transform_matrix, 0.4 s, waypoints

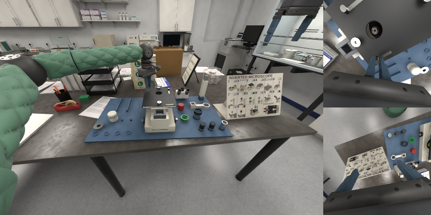R 677 -528 1377, 0 0 -100, 0 100 0, 110. L 829 69 1093, 0 0 -100, -73 68 0, 12. Base. Head -1 36. Camera 149 -5 1416, 80 -2 -60, -3 -100 0
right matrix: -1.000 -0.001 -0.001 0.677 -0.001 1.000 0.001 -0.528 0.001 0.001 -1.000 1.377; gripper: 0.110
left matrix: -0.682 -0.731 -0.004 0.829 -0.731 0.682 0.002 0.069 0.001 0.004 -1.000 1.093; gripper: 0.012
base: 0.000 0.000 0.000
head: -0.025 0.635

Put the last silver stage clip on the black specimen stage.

right matrix: -1.000 -0.001 -0.002 0.678 -0.001 1.000 0.001 -0.528 0.002 0.001 -1.000 1.377
left matrix: -0.682 -0.731 -0.001 0.829 -0.731 0.682 0.001 0.069 0.000 0.001 -1.000 1.087; gripper: 0.000
